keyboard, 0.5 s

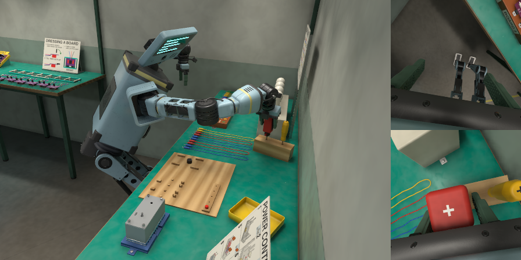R 394 578 1307, 24 91 35, 83 0 -56, 58. L -60 521 1830, 1 100 1, 30 0 -95, 110. Base. Camera 732, 2 43 90, 100 -4 0

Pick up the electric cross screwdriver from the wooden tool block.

R> x38
